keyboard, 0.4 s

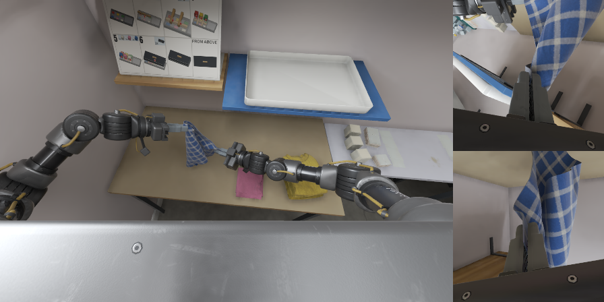R -40 686 397, -81 35 48, -44 20 -88, 2. L -157 510 392, 80 49 35, -54 33 77, 2. Base. Head 0 60. Camera 1620, 0 87 50, 100 0 0

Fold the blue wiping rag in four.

R> d23 r21 s12 i1 e1 l8 x2 L> a10 f10 w3 i11 q2 j11 z3
